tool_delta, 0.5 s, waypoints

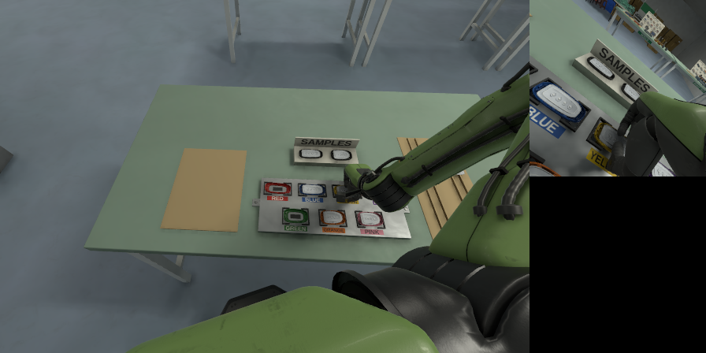R 241 585 327, 7 100 0, 4 -1 100, 3, tips 17 34 105, 19 60 106, 6 44 74, -10 40 66. Base. Camera 597, 0 84 54, 100 0 0

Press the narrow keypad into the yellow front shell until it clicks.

R498500490497503499497t501503499i500498500m500500497r500500497 B500500500
